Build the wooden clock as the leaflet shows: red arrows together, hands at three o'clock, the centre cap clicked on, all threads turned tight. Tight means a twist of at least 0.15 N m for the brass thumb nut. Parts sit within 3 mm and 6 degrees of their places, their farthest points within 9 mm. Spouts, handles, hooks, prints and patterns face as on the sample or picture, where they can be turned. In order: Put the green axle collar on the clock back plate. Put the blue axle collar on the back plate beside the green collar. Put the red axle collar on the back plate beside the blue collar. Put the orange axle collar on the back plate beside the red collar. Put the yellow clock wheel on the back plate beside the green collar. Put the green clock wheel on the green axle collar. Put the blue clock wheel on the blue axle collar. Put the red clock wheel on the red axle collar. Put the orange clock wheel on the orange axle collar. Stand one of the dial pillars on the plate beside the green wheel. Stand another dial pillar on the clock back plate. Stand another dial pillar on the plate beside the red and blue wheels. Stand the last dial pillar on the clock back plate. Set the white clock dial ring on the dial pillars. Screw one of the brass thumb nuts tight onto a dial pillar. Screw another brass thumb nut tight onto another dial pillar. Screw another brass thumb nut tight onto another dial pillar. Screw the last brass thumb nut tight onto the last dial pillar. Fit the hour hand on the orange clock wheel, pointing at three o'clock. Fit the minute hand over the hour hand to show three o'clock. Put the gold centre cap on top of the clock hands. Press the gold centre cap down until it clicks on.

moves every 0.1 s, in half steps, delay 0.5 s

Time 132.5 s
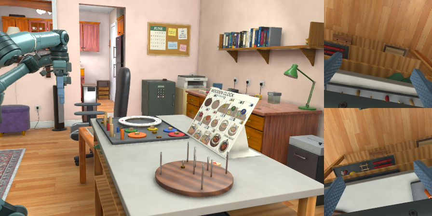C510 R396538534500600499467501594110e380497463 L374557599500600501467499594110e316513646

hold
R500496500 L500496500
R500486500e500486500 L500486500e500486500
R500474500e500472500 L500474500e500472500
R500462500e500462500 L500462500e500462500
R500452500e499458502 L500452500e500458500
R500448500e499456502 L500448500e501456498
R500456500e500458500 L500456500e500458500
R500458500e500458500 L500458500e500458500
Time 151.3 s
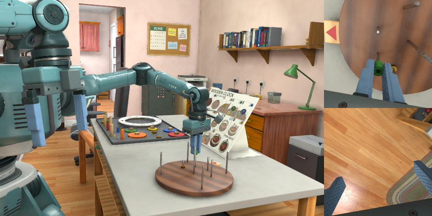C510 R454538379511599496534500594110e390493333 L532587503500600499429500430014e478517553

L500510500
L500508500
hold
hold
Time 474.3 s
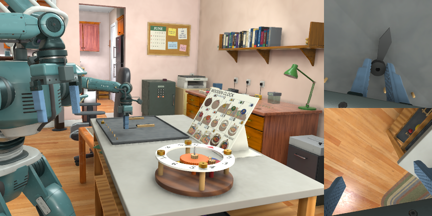C510 R437538422511599495536500593110e373491377 L453595622501600500532500405023e376533623

L542482403498518499500
L541482405497518500500
L541482405499518502500
L542482403500518500500
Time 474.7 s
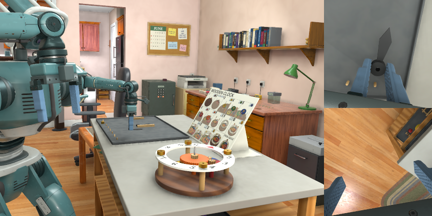C510 R437538422511599495536501593110e373491377 L461591600501600500519500402023e388533626

L544482404498518499500
L544482404498518499500
L544482404500520500500
L544482404500520500500
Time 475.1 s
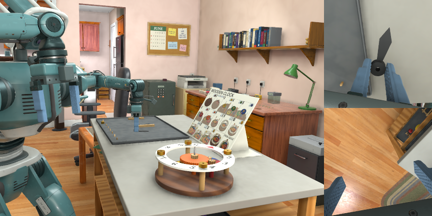C510 R437538422511599495536500593110e373491377 L470587579501600500504500400023e409532627

Re498500499 L546482408498518499500e591484437
L547480407498518499500
L547480407498518499500
L548482408500518500500
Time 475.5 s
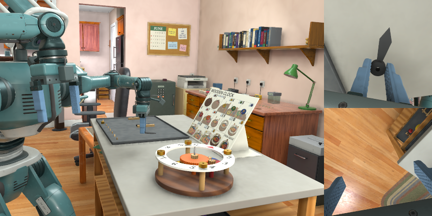C510 R437538422511599495536501593110e373491377 L479583558501600500490500401023e433530621

L551484411500520500500
L553484412498520499500
L555482413498518499500
L559482417498518499500
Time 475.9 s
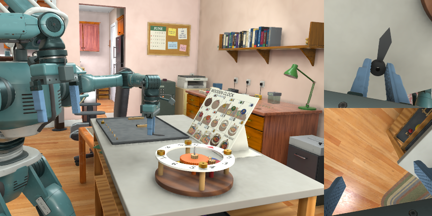C510 R437538422511599495536501593110e373491377 L489579537501600500476500403023e454528607

L564482421500518500500e535482405
L569484424500518500500
L573484428500518497500
L574488431500518497500
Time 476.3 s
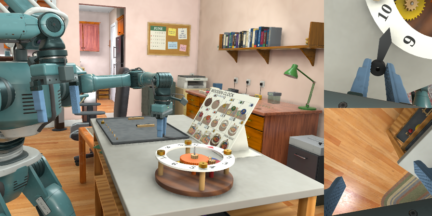C510 R437538422511599495536501593110e373491377 L501575517500600500462500408023e469526589

L570494436498516499500
L552504452498512499500
L534512471500508497500
L519510489
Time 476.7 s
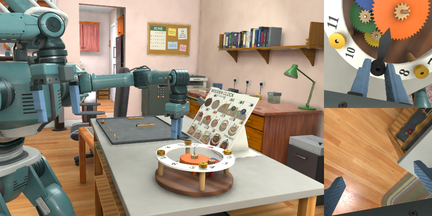C510 R437538422511599495536501593110e373491377 L515571500500600500449500414023e477523567

L507504498
hold
hold
L500502500
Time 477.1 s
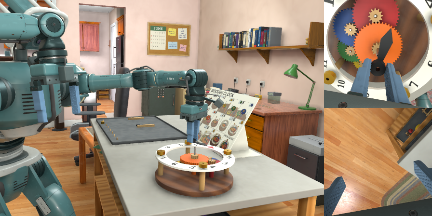C510 R437538422511599495536500593110e373491377 L528570487500600500440500420023e479522545

L502508501500498500500
L500510503500496500500
L500510503500494500500
L502508501
L500506500
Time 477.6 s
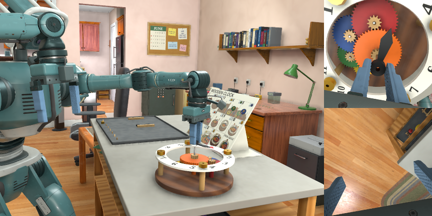C510 R437538422511599495536500593110e373491377 L529571486501600500440501420023e479523542

L500508500
L500510500
L500512500
L500512500
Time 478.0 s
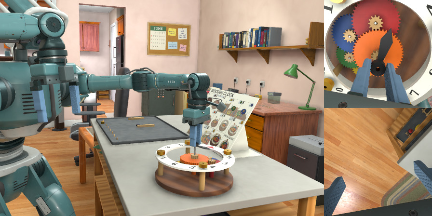C510 R437538422511599495536500593110e373491377 L530573486501600500442500418023e479524543

L500512500
L500510500
L500510500
L502512501
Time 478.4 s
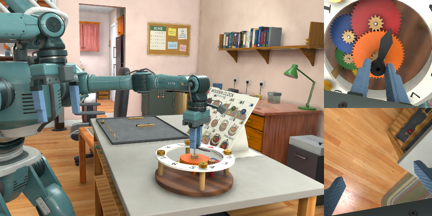C510 R437538422511599495536500593110e373491377 L530575486501600500442500418023e479525543

L502512501
L500510500
L500510500
L500512500
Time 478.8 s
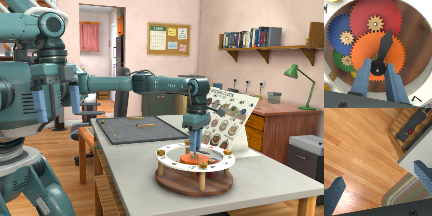C510 R437538422511599495536500593110e373491377 L530578486501600500442500418023e479526543

L500510500
hold
hold
L500504500500500500510
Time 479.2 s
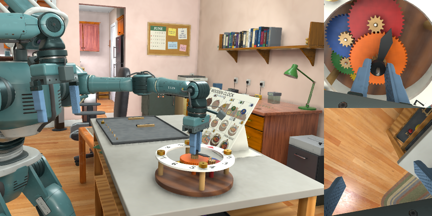C510 R437538422511599495536500593110e373491377 L530580486501600500442500418023e479527543

L500504500500500500508
hold
hold
L500488500
L500458500
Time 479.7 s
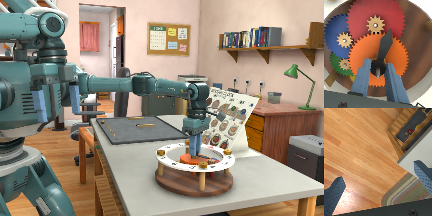C510 R437538422511599495536500593110e373491377 L530581486501600500442501418023e479528543

L493444515500498500500
L481462552500492500500
L472488586500486500504
L468500600500484500500
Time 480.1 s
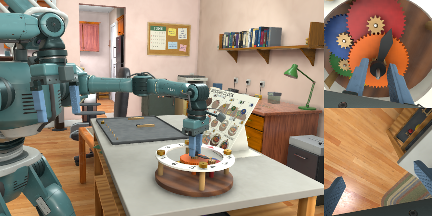C510 R437538422511599495536500593110e373491377 L530582486501600500442501418031e479528543

L467504599499486502500
L465506598499486502500
L464508599502484501500
L465508600502484501500
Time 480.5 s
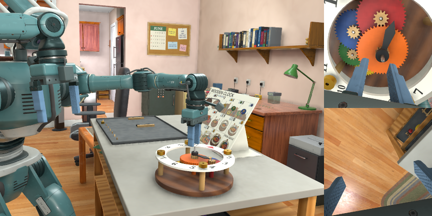C510 R437538422511599496536500593110e373491377 L528573491501600500444501417031e480524550

L467510599502486501500
L467510599500486500500
L465510598500484500500
L465510598500484503500
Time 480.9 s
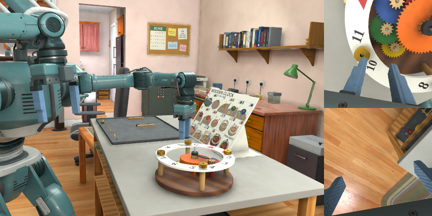C510 R437538422511599496536500593110e373491377 L521574513502600499454500411035e476525574

L465510598500486503500
L465510598500486500500
L465510598500486500500
L465510598502484501500
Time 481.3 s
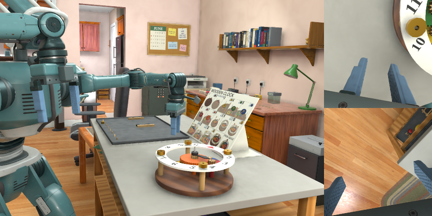C510 R437538422511599496536500593110e373491377 L513576535502600500465500406035e466527594

L465510598502484501500
L467510599500486500500
L465510598500486500500
L465510598502484501500
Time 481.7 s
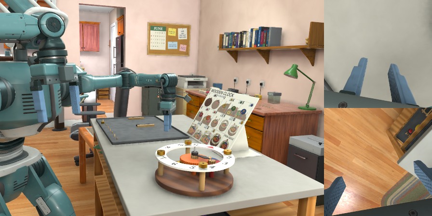C510 R437538422511599495536500593110e373491377 L505578556501600499476500403035e451529610

Re500500500 L466510596502486501500e433510523
L465512598500486500500e434512519
L465512598500486500500e439512512
L465510598502484501500e443504510
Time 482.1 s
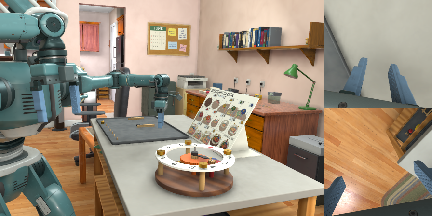C510 R437538422511599495536500593110e373491377 L498581578501600499487500401035e435530620

L465510595500484500500e448500507
L465512598500486500500e455502505
L465510598502486501500e460508501
L463510596502484501500
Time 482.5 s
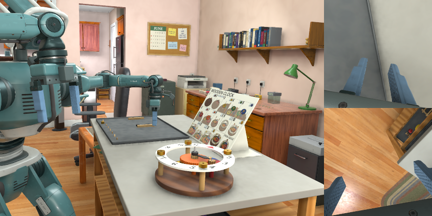C510 R437538422511599495536500593110e373492377 L490583600501600499499499400035e419532626

L465512595500484500500
L465512598500486500500
L465510598501486498500
L463512596503484500500e494504501
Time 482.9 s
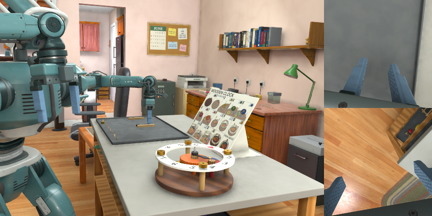C510 R437538422511599495536500593110e373492377 L483586621501600499510499401035e407533627

L466512593502486501500e507506501
L467510592500486500500e513504500
L470510581500488500500
L478508562502490501500
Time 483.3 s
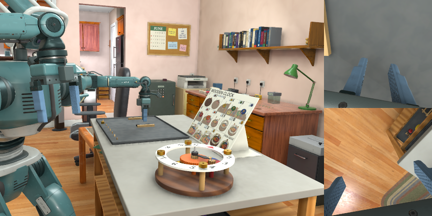C510 R437538422511599495536500593110e373491377 L475588643501600499522499402035e401533628

L487504538503494500500
L495502516
hold
hold
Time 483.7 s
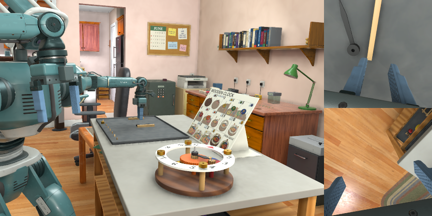C510 R437538422511599495535500593110e373491377 L468591664501600499533499405035e402534627

L501520498
L500538500
L502544501
L503540500
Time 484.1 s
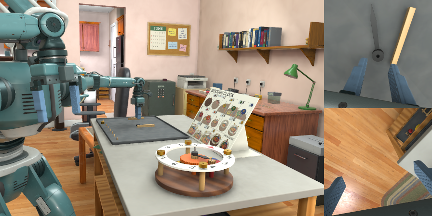C510 R437538422511599495536500593110e373491377 L465592674501600500537500407035e405534627

L500532500
L500522500
hold
hold
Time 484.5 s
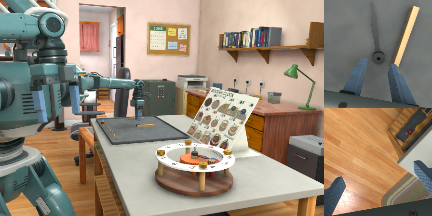C510 R437538422511599495536500593110e373491377 L464596674501600500537500407035e405534627

L500500500500500500465
hold
hold
hold
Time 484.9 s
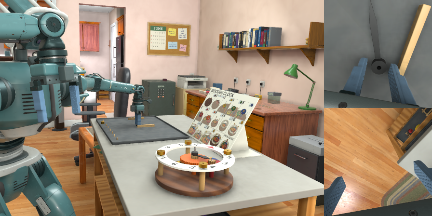C510 R437538422511599495536500593110e373491377 L465604674501600500537500407035e406535627

hold
hold
L500468497e492500501
L502440491e486496502
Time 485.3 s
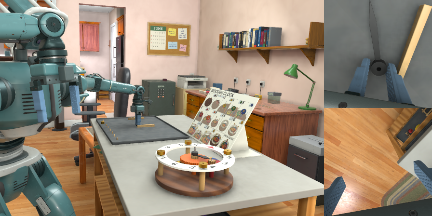C510 R437538422511599495536500593110e373491377 L465604674501600500537500407022e406535627

L513440462499498502500
L526456429
L533468411500498500500
L534476404
L535480402e497500500
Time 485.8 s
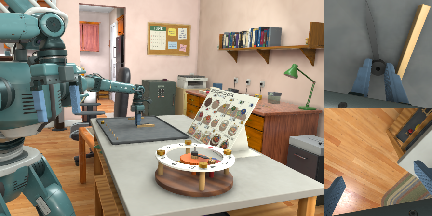C510 R437538422511599495536501593110e373491377 L465601673501600500537500407021e406535627

L537482404499498502500e506502499
L536484401e516502500
L538484402498498499500e523498500
L537486404498498499500e528496500
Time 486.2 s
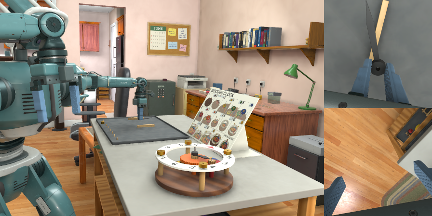C510 R437538422511599495536501593110e373491377 L469590660501600501538500408021e401533628

L535486402e532502498
L535488402500498500500
L535488402500496500500
L535488402
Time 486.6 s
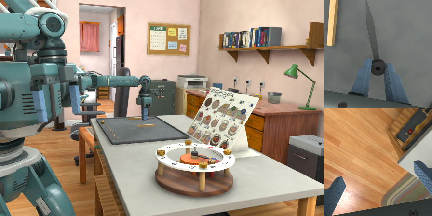C510 R437538422511599495535500593110e373491377 L477586638500600501539500408021e402533628

L536488401
L538488402498498499500
L537488404
L535488402500498500500
